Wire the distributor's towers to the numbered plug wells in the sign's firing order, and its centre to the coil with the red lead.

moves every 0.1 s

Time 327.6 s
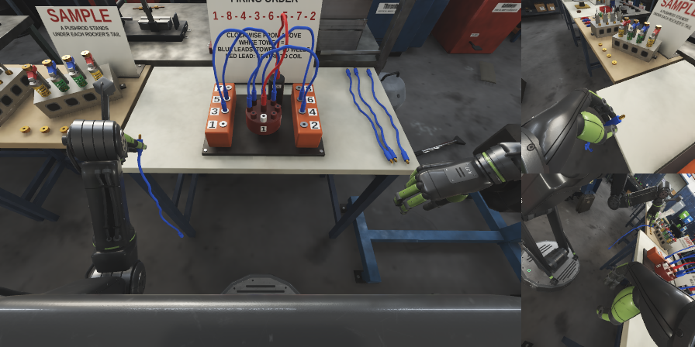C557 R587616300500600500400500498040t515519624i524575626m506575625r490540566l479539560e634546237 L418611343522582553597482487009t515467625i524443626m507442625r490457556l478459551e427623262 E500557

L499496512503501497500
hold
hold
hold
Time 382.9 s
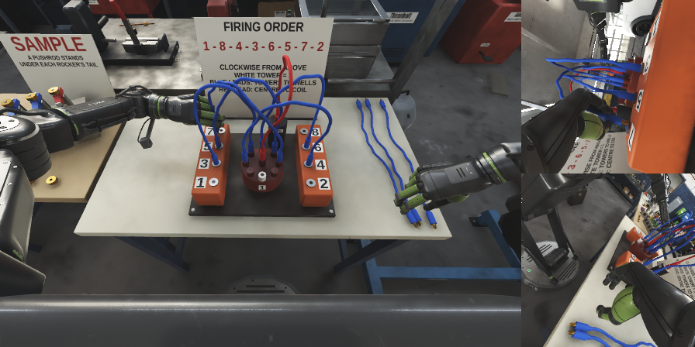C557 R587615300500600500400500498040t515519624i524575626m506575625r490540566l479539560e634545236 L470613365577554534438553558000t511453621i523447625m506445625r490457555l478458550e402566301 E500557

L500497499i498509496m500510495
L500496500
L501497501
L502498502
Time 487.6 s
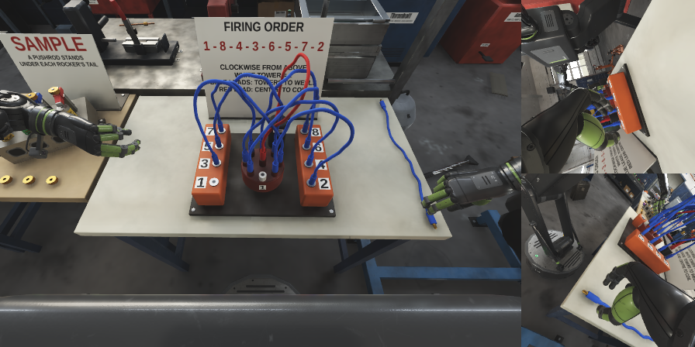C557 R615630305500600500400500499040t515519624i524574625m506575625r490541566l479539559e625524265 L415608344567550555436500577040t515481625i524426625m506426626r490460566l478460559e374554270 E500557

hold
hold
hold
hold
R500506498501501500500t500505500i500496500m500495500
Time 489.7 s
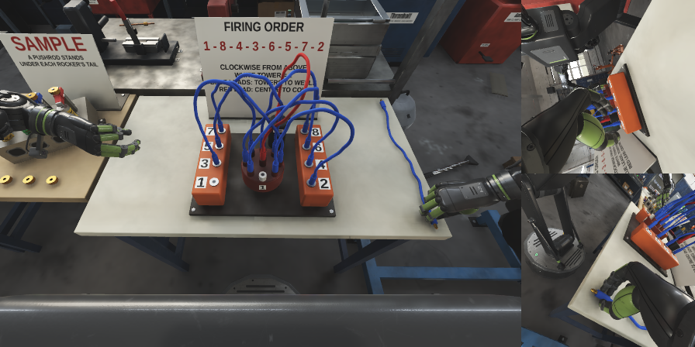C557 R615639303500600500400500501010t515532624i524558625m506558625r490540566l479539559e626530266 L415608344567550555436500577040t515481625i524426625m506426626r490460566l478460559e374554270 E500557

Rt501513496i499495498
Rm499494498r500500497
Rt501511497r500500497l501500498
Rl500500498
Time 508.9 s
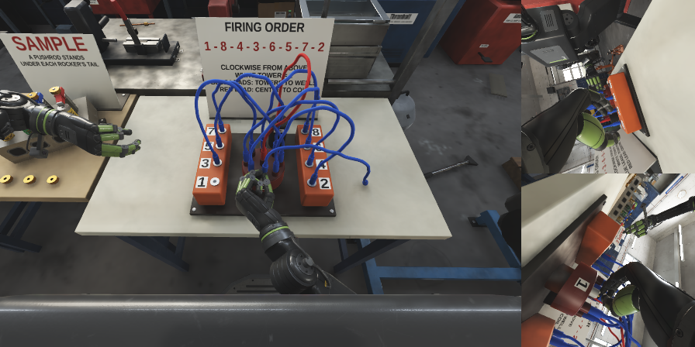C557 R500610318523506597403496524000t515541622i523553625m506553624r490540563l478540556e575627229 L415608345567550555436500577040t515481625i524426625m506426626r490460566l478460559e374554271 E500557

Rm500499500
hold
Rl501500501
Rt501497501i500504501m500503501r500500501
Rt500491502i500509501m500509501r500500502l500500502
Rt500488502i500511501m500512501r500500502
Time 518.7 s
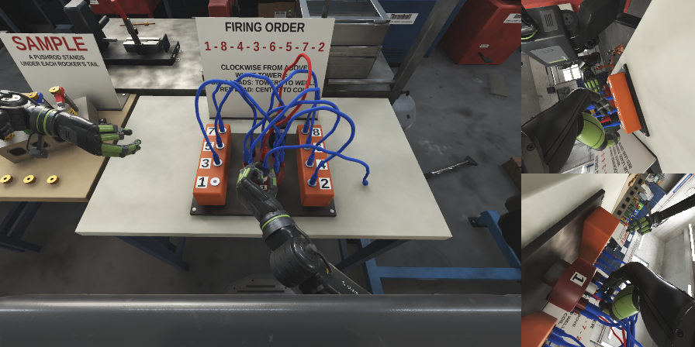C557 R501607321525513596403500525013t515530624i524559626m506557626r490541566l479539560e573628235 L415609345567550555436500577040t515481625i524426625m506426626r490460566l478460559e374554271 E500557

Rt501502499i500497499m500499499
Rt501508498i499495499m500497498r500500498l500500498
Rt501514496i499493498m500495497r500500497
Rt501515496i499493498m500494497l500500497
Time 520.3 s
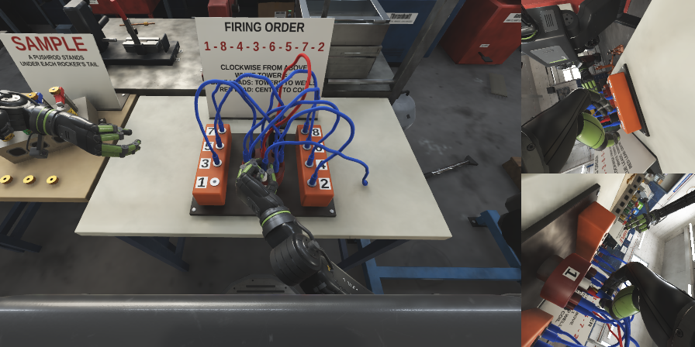C557 R501603321525513596403500525008t515533624i523557626m507556625r490542557l478541552e572628237 L415609345567550555436500577040t515481625i524426625m506426626r490460566l478460559e374554270 E500557

R500479498
R500480499
R501483500
R501488499
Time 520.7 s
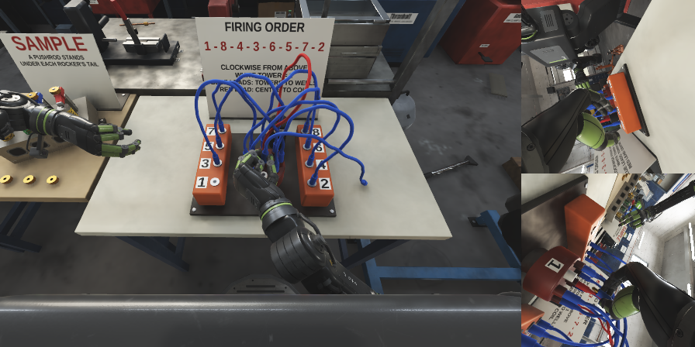C557 R501595321525513596403500525008t515533624i523557626m507556625r490542556l478541551e568629241 L415609345567550555436500577040t515481625i524426625m506426626r490460566l478460559e374554270 E500557

R502492499
hold
hold
hold
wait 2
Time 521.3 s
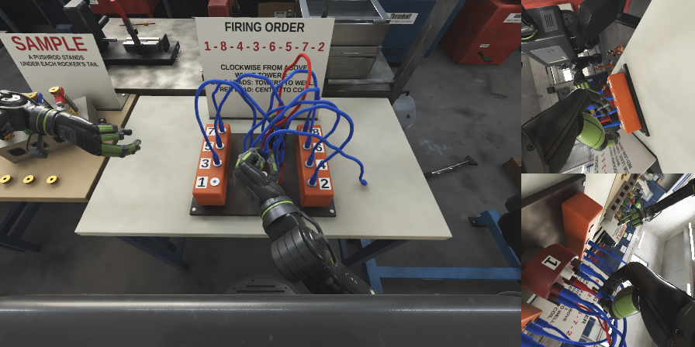C557 R501594321525513596403500525008t515533624i523557626m507556625r490542556l478541551e567629242 L415609345567550555436500577040t515481625i524426625m506426626r490460566l478460559e374554270 E500557

R500509497503500499500
R500519496505500499500
R500522496505500499500
R500517496503500499500
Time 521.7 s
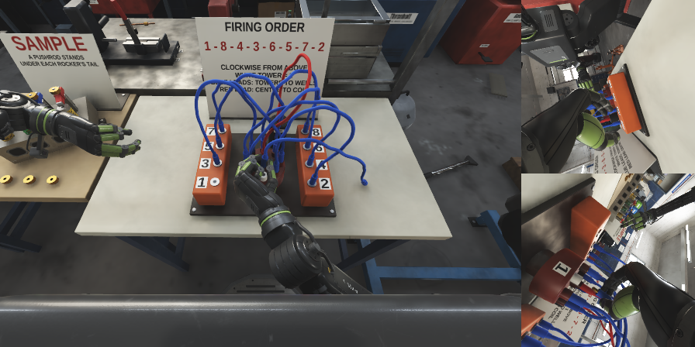C557 R501600320526508596403500526008t515533624i523557626m507556625r490542556l478541551e571628236 L415609344567550555436500577040t515481625i524426625m506426626r490460566l478460559e374554270 E500557

R501510497
R501503499
hold
hold
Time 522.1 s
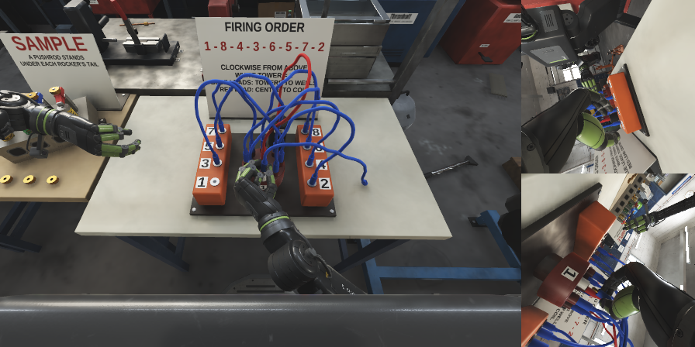C557 R501603320526507596403500526008t515533624i523557626m507556625r490542556l478541551e572628234 L415609345567550555436500577040t515481625i524426625m506426626r490460566l478460559e374554270 E500557

hold
hold
R502500499501500500500
R502501499501500501500
R502504499
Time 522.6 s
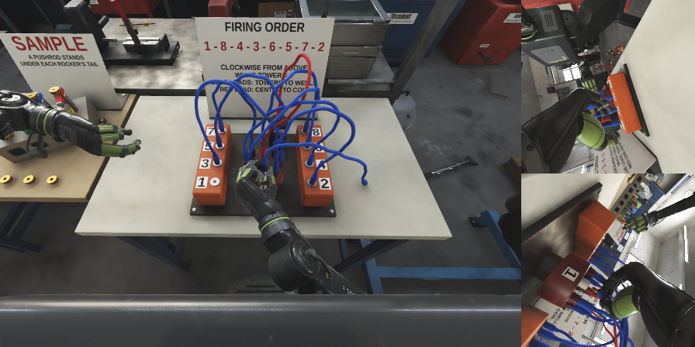C557 R501603320526506596403499526008t515533624i523557626m507556625r490542556l478541551e573628234 L415609345567550555436500577040t515481625i524426625m506426626r490460566l478460559e374554270 E500557

R502506499
R501507499
R501506499
R502507499
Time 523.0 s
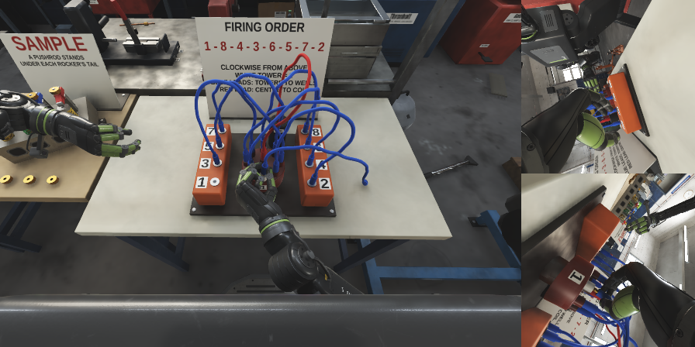C557 R501606320526506596403499526008t515533624i523557626m507556625r490542556l478541551e573628232 L415609345567550555436500577040t515481625i524426625m506426626r490460566l478460559e374554270 E500557

R502508499
R502507498
hold
R502505499
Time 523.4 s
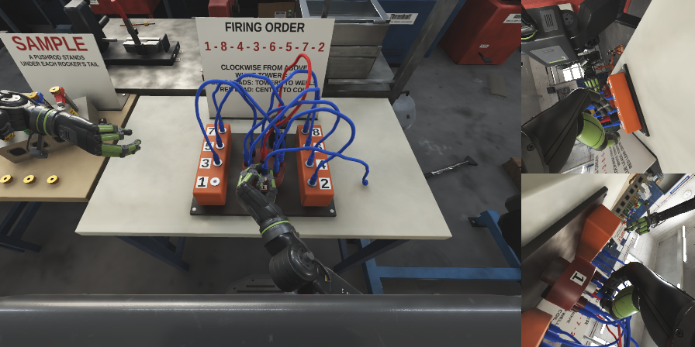C557 R501607320526505597403499526008t514533624i523557626m507556625r490542556l478541551e574627232 L415609345567550555436500577040t515481625i524426625m506426626r490460566l478460559e375554271 E500557

hold
hold
R503508498
R503512498
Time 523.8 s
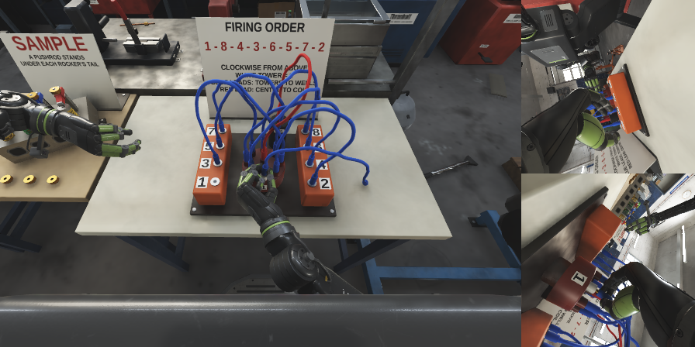C557 R501608320525505597403498525008t514533624i523557626m507556625r490542556l478541551e575627231 L416609345567550555436500577040t515481625i524426625m506426626r490460566l478460559e375554271 E500557

R504515499
R504517499
R505520498
R506522498
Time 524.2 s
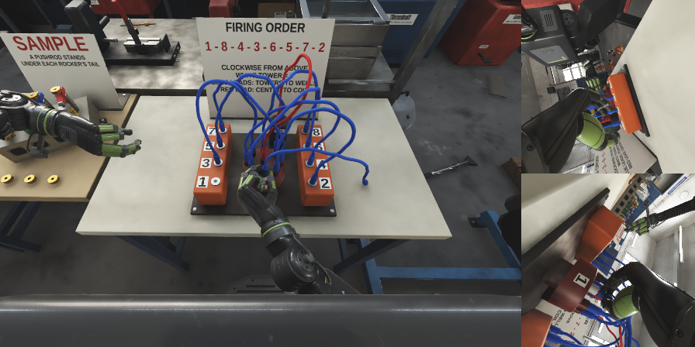C557 R502609320525503597403497525008t512534623i522558626m506557625r490542556l478541551e576627230 L416609345567550555436500577040t515481625i524426625m506426626r490460566l478460559e375554271 E500557

R507521499
R508521499
R507520500494501498500
R506520500
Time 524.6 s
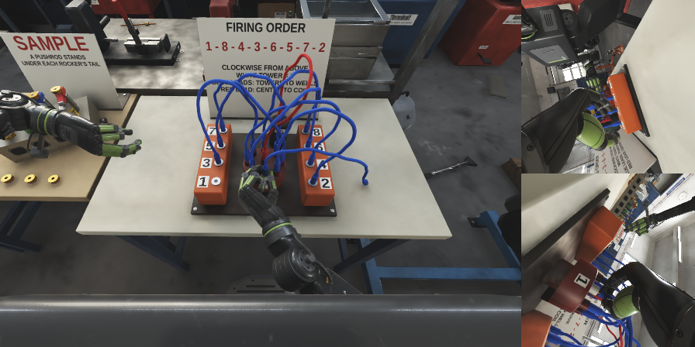C557 R502609320524503597403497524008t511535623i522558626m506557626r490543556l478541551e577627230 L416609345567550555436500577040t515481625i524426625m506426626r490460566l478460559e375554271 E500557

R504520500
R503519500496502498500
R503513500
R503503498
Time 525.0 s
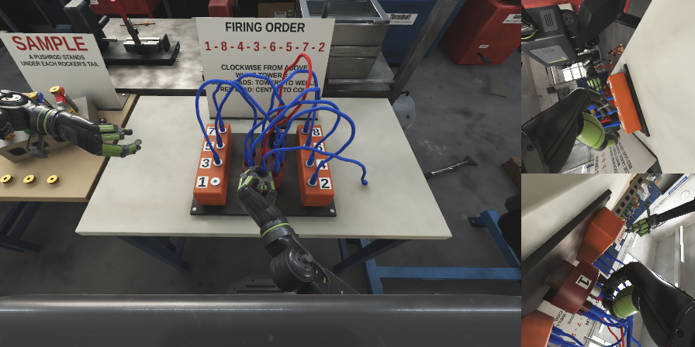C557 R501610320525504597403498525007t511536623i522558626m507558626r490542556l478541551e575627230 L416608345567550555436500577040t515481625i524426625m506426626r490460566l478460559e375554271 E500557

R501498499
R500493499
R500493498
hold
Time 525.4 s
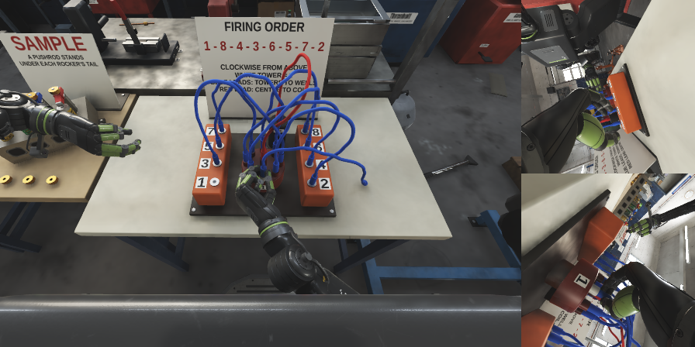C557 R501609319526506596403500526007t514535623i523558626m508558626r490542556l478541551e573627230 L415608344567550555436500577040t515481625i524426625m506426626r490460566l478460559e374554270 E500557

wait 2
R501496498t502524490i498486495m498487494
R501497498t499500500i499500500m500499500
Rt500498500i500502500m500502500
R500497498t499496500i499504500m500504500
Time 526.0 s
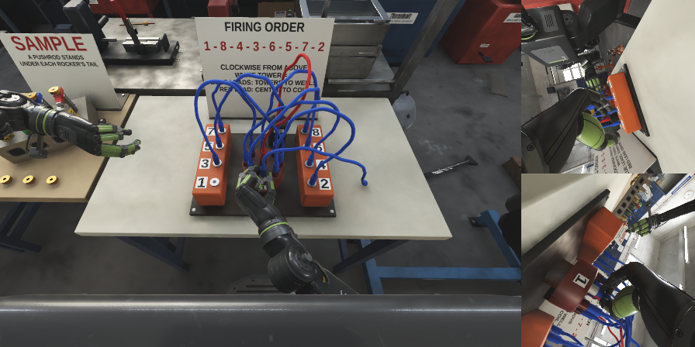C557 R501608319526506596403499526011t516533624i523560626m508559627r490542556l478541551e573627230 L415608344567550555436500577040t515481625i524426625m506426626r490460566l478460559e374554270 E500557

R500499496t499491500i500510499m500511499r500499502l500499501
R500500495499499500500t499480500i500519499m499520499r500499504l500499504
R502500496499495499500t500484500i500515499m499516499l500499503
R504499497500491499500t500491500m499509499r500499507l501498504
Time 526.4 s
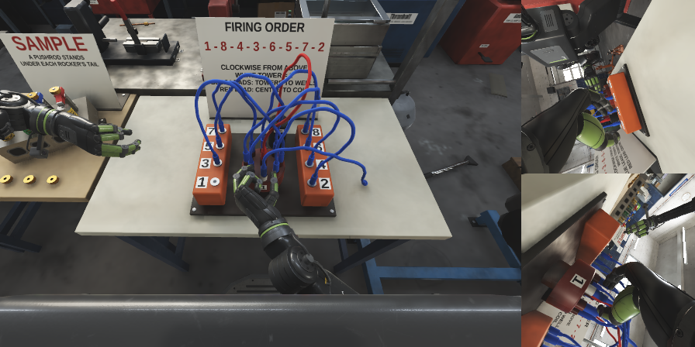C557 R500608318523506597403500523043t514517624i523575625m507576626r490541560l478540554e575627231 L415609345567550555436500577040t515481625i524426625m506426626r490460566l478460559e375554271 E500557

R506500495500487498500r500499505l501499504
R508501493500484498500m499499500r500499505l501499504
R510503492499482498500
R512503492499482497500l500500502
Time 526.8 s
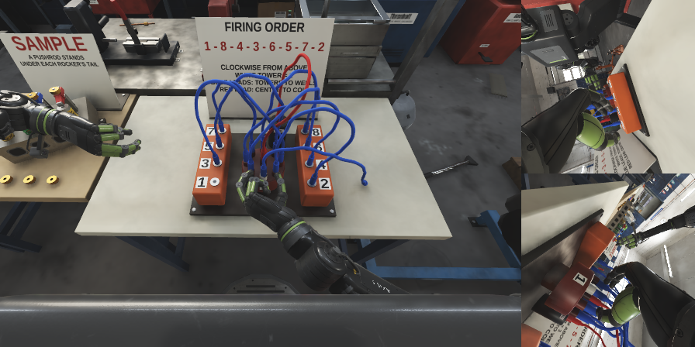C557 R502609316500506600400503500047t514516624i523578625m506577625r490540565l479539559e593620238 L415609345567550555436500577040t515481625i524426625m506426626r490460566l478460559e374554271 E500557

R514503492500482497500t501501500
R515503492499482497500
R517503492499482496500
R520503492499482495500
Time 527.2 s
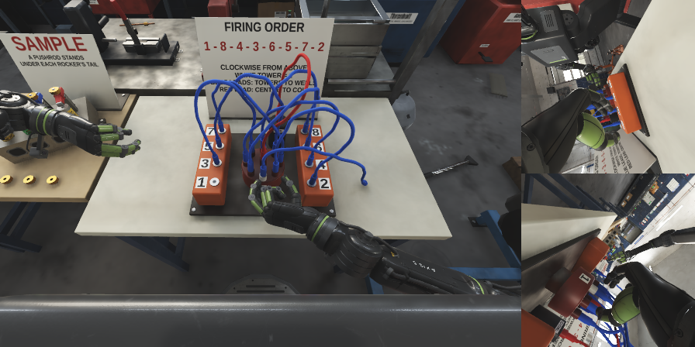C557 R507610312473508596404508472046t515516624i523578625m506577625r490540566l479539560e614604246 L415609345567550555436500577040t515481625i524426625m506426626r490460566l478460559e374554270 E500557

R523503491499483495500
R525502492498483495500
R528502492498483495500
R532502493498483495500
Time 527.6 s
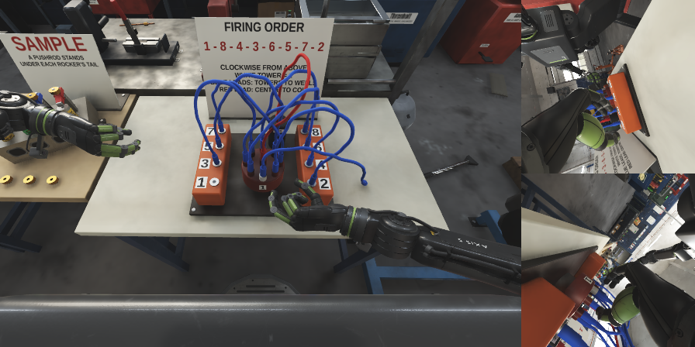C557 R516612308450513585416515448046t515516624i523578625m506577625r490540566l479539560e628581250 L415609344567550555436500577040t515481625i524426625m506426626r490460566l478460559e374554270 E500557

R536501493497484494500
R540501494497484493500
R543502495497484493500
R545502497497485493500
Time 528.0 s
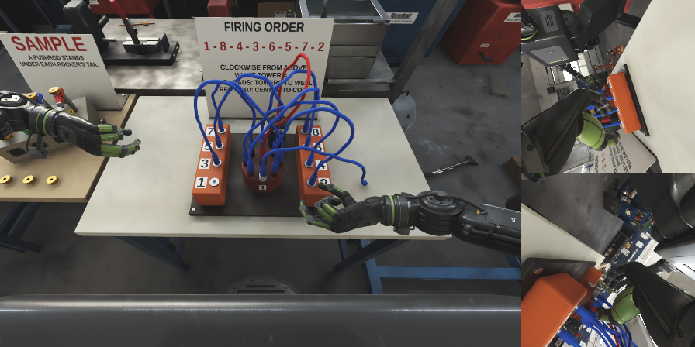C557 R533614305432522570433519429046t515516624i523578625m506577625r490540566l479539560e633561248 L415609344567550555436500577040t515481625i524426625m506426626r490460566l478460559e374554270 E500557

R546503501498485493500
R546504505499485493500
R546505508499485493500
R545506511500485493500
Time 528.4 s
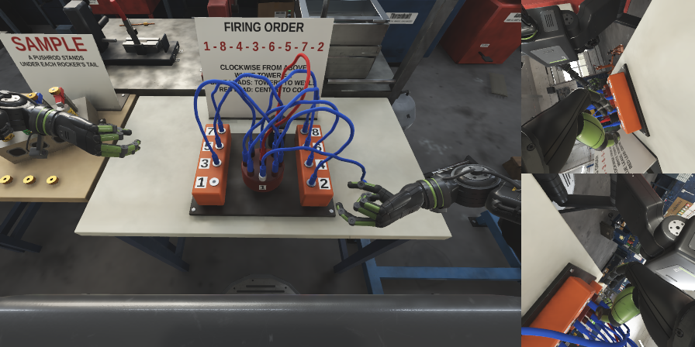C557 R552616306421531553452523415046t515516624i523578625m506577625r490540566l479539560e634556245 L415608345567550555436500577040t515481625i524426625m506426626r490460566l478460559e374554270 E500557

R544508515501485494500
R542510517501485494500
R540512520502484494500
R537514522503485494500
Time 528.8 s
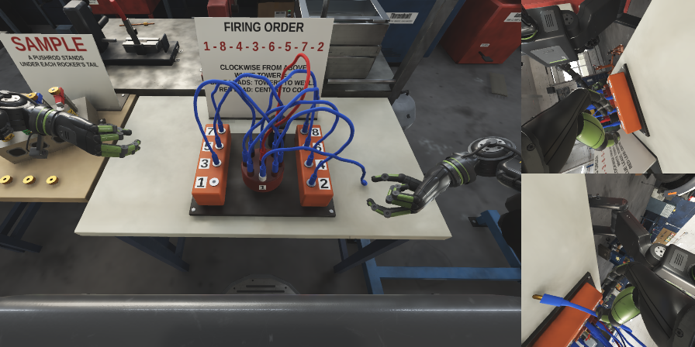C557 R572620313414538534475528407046t515516624i523578625m506577625r490540566l479539560e632562253 L415608344567550555436500577040t515481625i524426625m506426626r490460566l478460559e374554270 E500557

R532516524503488495500
R526517524502490496500
R515518521501494498500
R506518517501498499500
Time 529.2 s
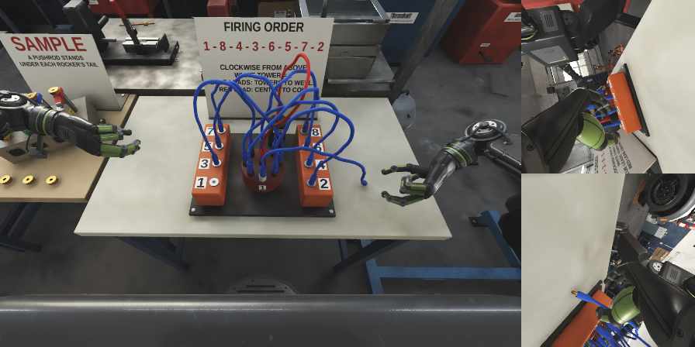C557 R583627322412541523490531405046t515516624i523578625m506577625r490540566l479539560e627569266 L415608344567550555436500577040t515481625i524426625m506426626r490460566l478460559e374554270 E500557

R501512509
R499504502
hold
hold
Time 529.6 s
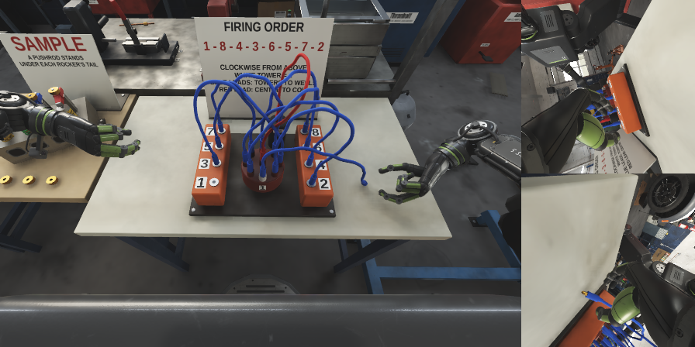C557 R584630325412542523491532406046t515516624i523578625m506577625r490540566l479539560e625571269 L415608344567550555436500577040t515481625i524426625m506426626r490460566l478460559e374554270 E500557

hold
hold
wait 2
R499499500
hold
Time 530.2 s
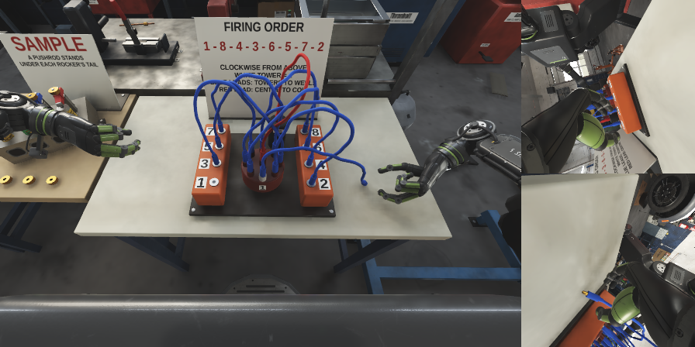C557 R583630325412542523491532406046t515516624i523578625m506577625r490540566l479539560e625571269 L415608344567550555436500577040t515481625i524426625m506426626r490460566l478460559e374554270 E500557

hold
hold
R491505501499501498500t500504500i500496500m500495500
R483510503498502497500
R481510504498503497500t500504500i500496500m500495500
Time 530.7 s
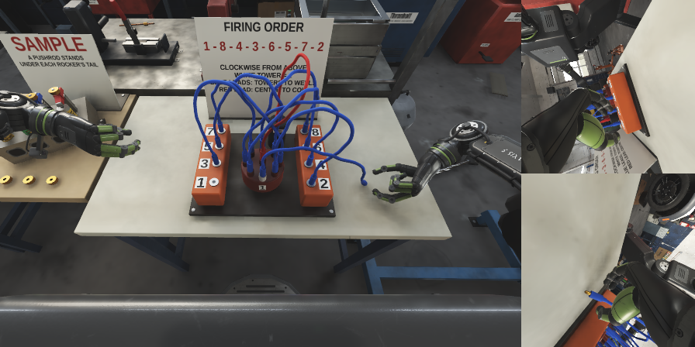C557 R580633326413544523490530405040t515519624i523575625m506574625r490540566l479539560e624573270 L415608344567550555436500577040t515481625i524426625m506426626r490460566l478460559e374554270 E500557

R484508503499503496500t500503500i500496500m500495500
R489506502499503496500t500503500i500496500m500495500
R494503501498503497500t500503500i500496500m500495500
Rt500503500i500496500m500495500
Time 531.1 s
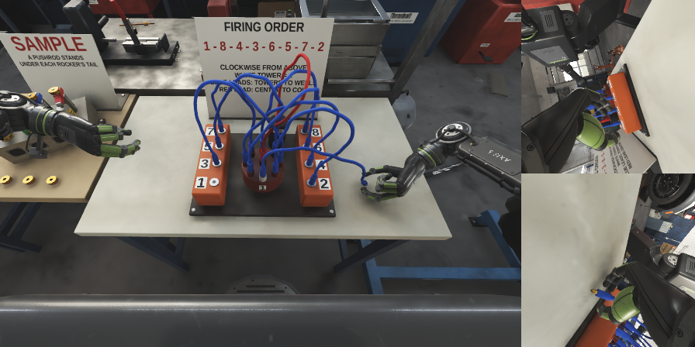C557 R575636328417549526487529405032t515522624i523570625m506568625r490540566l479539560e623573271 L415608344567550555436500577040t515481625i524426625m506426626r490460566l478460559e374554270 E500557

R499499499t500503500i500496500m500495500
Rt500503500i500496500m500495500
Rt499498500i500496500m500495500
Ri500496500m500495500
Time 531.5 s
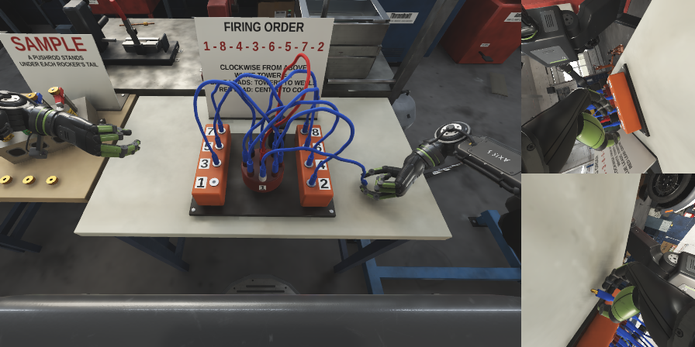C557 R574636328417550526487528405024t515525624i523566625m506562625r490540566l479539560e623573271 L415608344567550555436500577040t515481625i524426625m506426626r490460566l478460559e374554270 E500557

R500499499500500499500i500496500m500495500
Rt500499500i500496500m500495500
Ri500496500m500495500
Ri500495500m500495500
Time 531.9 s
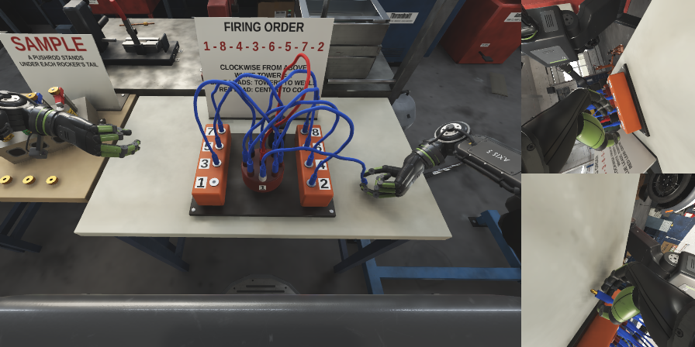C557 R574636328418550526487528405021t515522624i523561625m506556626r490540566l479539560e623573271 L415608344567550555436500577040t515481625i524426625m506426626r490460566l478460559e374554270 E500557

Ri500495500m500494499
Ri500495500
Ri500495500m500497500
Ri500495500
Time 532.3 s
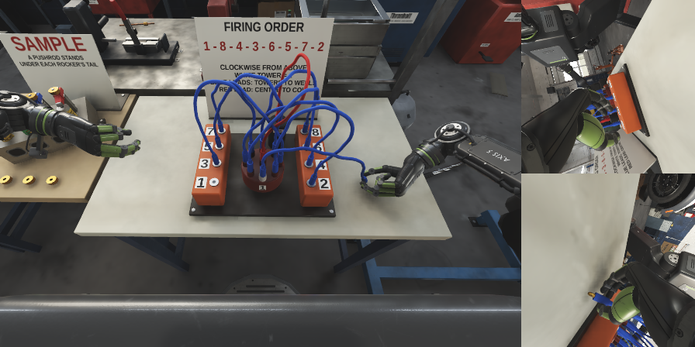C557 R574636328418550526487528405016t515522624i523555626m506551625r490540566l479539560e623573271 L415608344567550555436500577040t515481625i524426625m506426626r490460566l478460559e374554270 E500557

Rt500503500i500499500m501500500
Rt501509499i500498499m500498498r500500499l500500499
Rt501514498i499497498m500495497r500500497l501500497
Rt501515497i499495498m499493496
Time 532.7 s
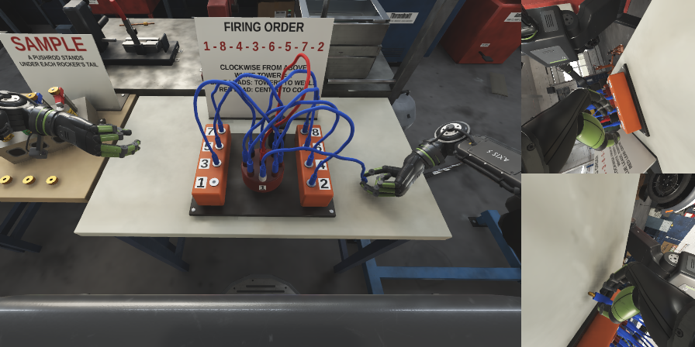C557 R574636328418550526487528405011t515525624i523552625m506552625r490540565l479539559e623573271 L415608344567550555436500577040t515481625i524426625m506426626r490460566l478460559e374554270 E500557

Ri499496498m499492496r500500497
Rt501515496i499494498m499489495r500500497l501500497
hold
Rr500500497
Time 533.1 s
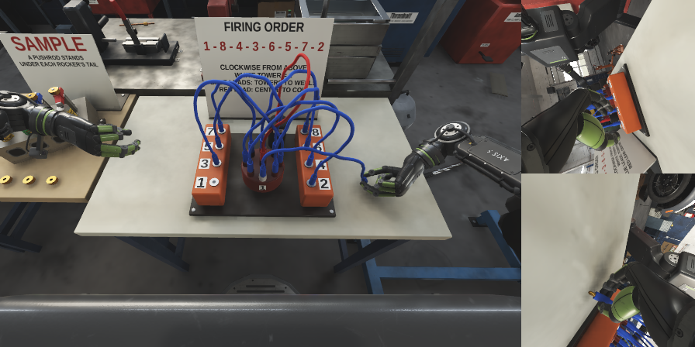C557 R574636328418550526487528405010t515526624i523550624m508551626r490540561l479539555e623573271 L415608344567550555436500577040t515481625i524426625m506426626r490460566l478460559e374554270 E500557

R500498498t502520495i498493497m497488494r500500497l500500498
R496488495501501501500t503535487i496486494m496482489r500501498l500501498
R490477492501503502500t506547476i495480489m495476484
R482470486502506504500t505547475i496478488m496476483r499501498l500501499
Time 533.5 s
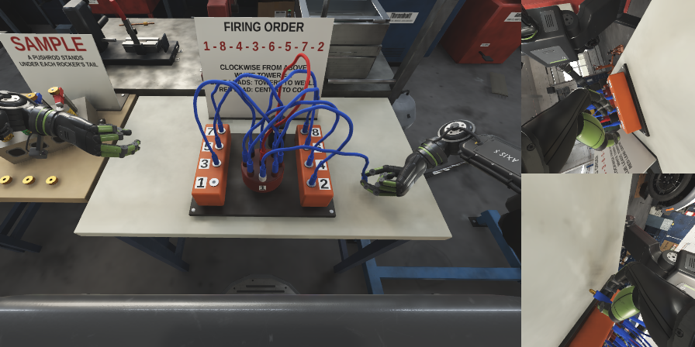C557 R572631326418549528485529405008t517527624i520551625m506549625r491540559l479540553e626571267 L415608344567550555436500577040t515481625i524426625m506426626r490460566l478460559e374554270 E500557

R475469482503509507500t504547474i497475486m497475483r499501498l500501499
R470470480504510508500t503547475
R467472481504510509500i494475487r500501499l500501499
R464476481503510510500
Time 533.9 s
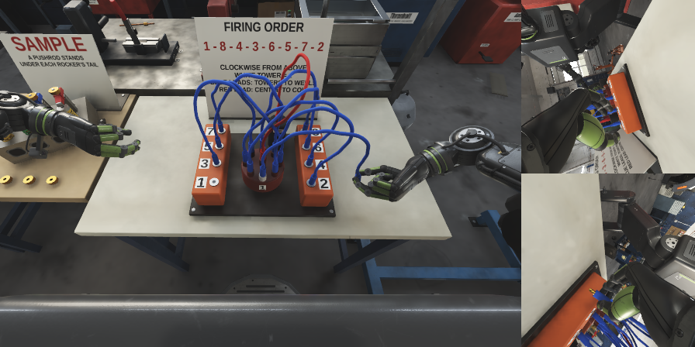C557 R560618319418538542468531410007t518527624i523551625m506549626r490541557l479541552e631564256 L415608344567550555436500577040t515481625i524426625m506426626r490460566l478460559e374554270 E500557

R463479483503510510500
R462481484502510510500t502548475i493476487r500501499
R460484485502510511500
R458487486502510512500
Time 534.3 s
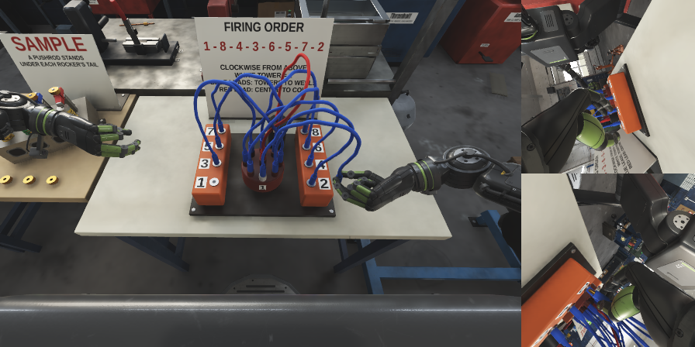C557 R543609312421524556450528418007t517527624i524550625m506549626r490542556l478541551e633561250 L415608344567550555436500577040t515481625i524426625m506426626r490460566l478460559e374554270 E500557

R457489488501510511500
R456490491500510511500
R455491493500509511500e494520514
R454492494500510510500
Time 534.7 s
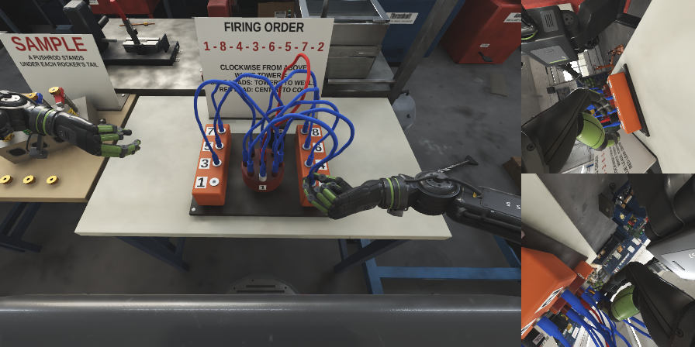C557 R524604309428512568434518427007t517527624i524550625m506549626r490542556l478541551e631567253 L415609344567550555436500577040t515481625i524426625m506426626r490460566l478460559e374554270 E500557

R453492496499510510500
R453493498498510509500
R452493500498510507500
R451492502497511506500
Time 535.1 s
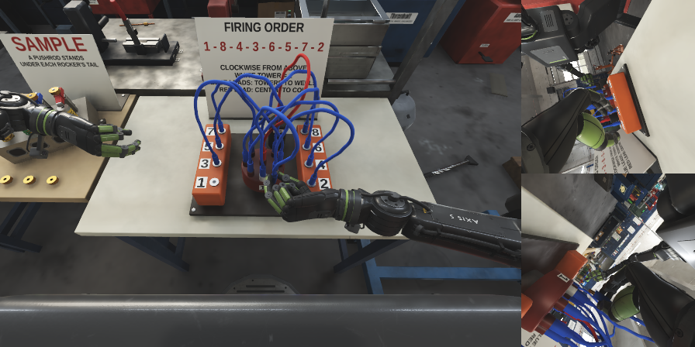C557 R503601309438505578422507438007t517527624i524550625m506549626r490542556l478541551e623583263 L415609344567550555436500577040t515481625i524426625m506426626r490460566l478460559e374554270 E500557

R452491505497511505500t501548475i493477487m497476483
R452490506496511503500
R454490508496512501500
R460492509496512500500
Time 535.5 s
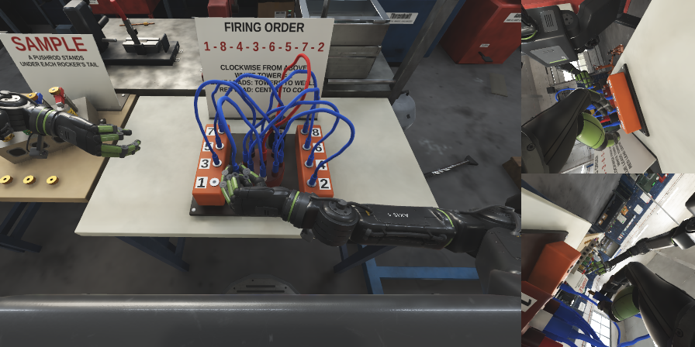C557 R482597312452507588412499452007t516527624i523550625m506549626r490542556l478541551e602598280 L415609344567550555436500577040t515481625i524426625m506426626r490460566l478460559e374554270 E500557

R466495510497511499500
R474500510497509498500
R483504510498507498500
R493503506499504498500
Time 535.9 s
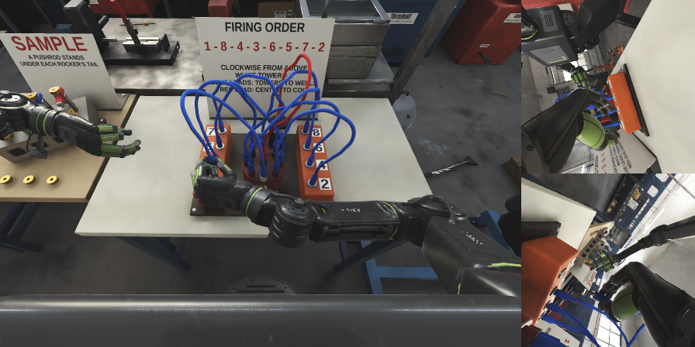C557 R471597317465511593406500465007t515527624i523550625m506550626r490542556l478541551e584605287 L415609344567550555436500577040t515481625i524426625m506426626r490460566l478460559e374554270 E500557

hold
hold
hold
Rm496474481
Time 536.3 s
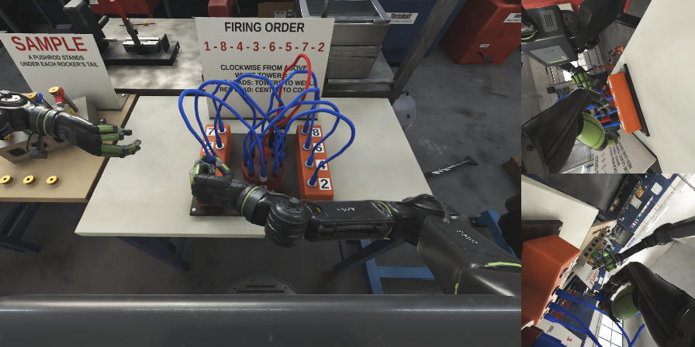C557 R470598317466512593406501466007t515527624i523550625m506550626r490542556l478541551e583605288 L415609344567550555436500577040t515481625i524426625m506426626r490460566l478460559e374554270 E500557

hold
hold
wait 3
R502499499
hold
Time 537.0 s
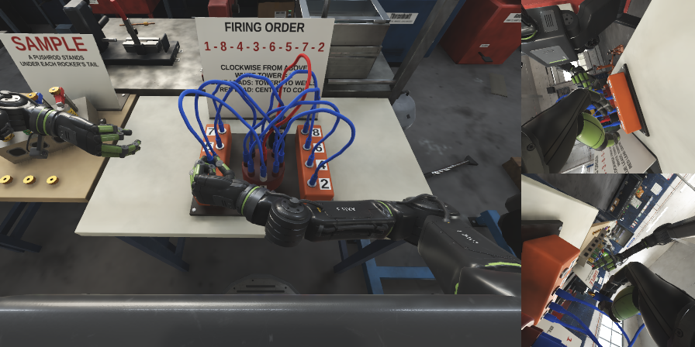C557 R471598317466512593406501466007t515527624i523550625m507550626r490542556l478541551e583605288 L415609344567550555436500577040t515481625i524426625m506426626r490460566l478460559e374554270 E500557

hold
hold
R498512499499500501500
R495525498
R495528497
